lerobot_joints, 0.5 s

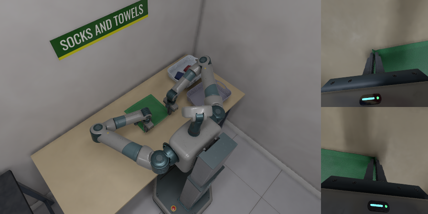R joints 101 42 -120 136 -104 69 5, 433 -194 15, 6 0 -100, -100 0 -6, 8. L joints 87 25 -101 129 -103 83 15, 435 58 15, 6 0 -100, 100 -1 6, 7. Torso joints 637. Base. Camera -237 527 1487, 42 -39 -82, -66 -75 1
{"right_j1.pos": 101.1, "right_j2.pos": 42.0, "right_j3.pos": -119.6, "right_j4.pos": 136.0, "right_j5.pos": -104.1, "right_j6.pos": 69.3, "right_j7.pos": 5.3, "right_grip.pos": 7, "left_j1.pos": 86.6, "left_j2.pos": 24.8, "left_j3.pos": -100.5, "left_j4.pos": 128.6, "left_j5.pos": -103.4, "left_j6.pos": 83.4, "left_j7.pos": 14.6, "left_grip.pos": 5, "t1.pos": 637.1, "forward.pos": 0.0, "left.pos": 0.0, "turn_left.pos": 0.0}

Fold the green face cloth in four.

{"right_j1.pos": 100.8, "right_j2.pos": 41.9, "right_j3.pos": -119.6, "right_j4.pos": 134.6, "right_j5.pos": -103.8, "right_j6.pos": 69.0, "right_j7.pos": 4.1, "right_grip.pos": 5, "left_j1.pos": 86.3, "left_j2.pos": 24.9, "left_j3.pos": -100.7, "left_j4.pos": 127.2, "left_j5.pos": -103.5, "left_j6.pos": 83.0, "left_j7.pos": 13.1, "left_grip.pos": 5, "t1.pos": 635.9, "forward.pos": 0.1, "left.pos": 0.0, "turn_left.pos": 0.0}
